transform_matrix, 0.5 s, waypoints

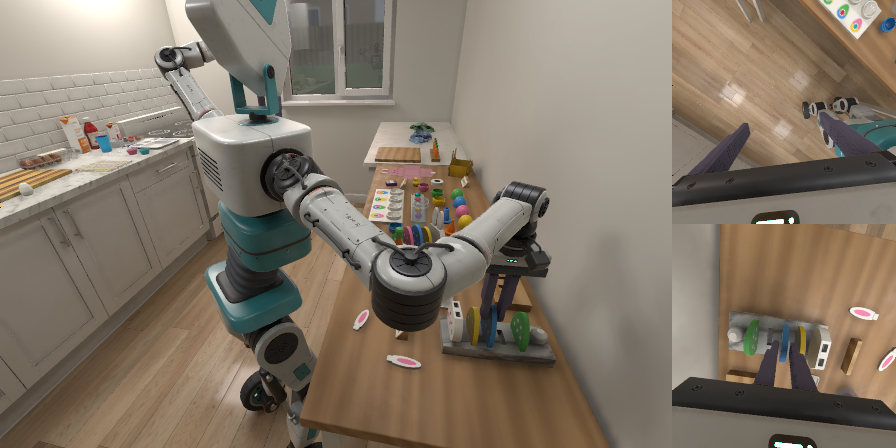R 319 -527 94, 0 0 -100, -70 71 0, 20. L 279 415 383, 0 0 -100, 0 -100 0, 128. Base. Camera -217 -755 591, 48 73 -48, 82 -57 -4
right matrix: -0.713 -0.701 -0.003 0.319 -0.701 0.713 0.001 -0.527 0.002 0.003 -1.000 0.094; gripper: 0.020
left matrix: 1.000 0.001 0.002 0.279 0.001 -1.000 0.000 0.415 0.002 0.000 -1.000 0.383; gripper: 0.128
base: 0.000 0.000 0.000

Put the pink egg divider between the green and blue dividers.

right matrix: -0.530 -0.848 0.001 0.362 -0.848 0.530 0.001 -0.506 -0.001 0.000 -1.000 0.149
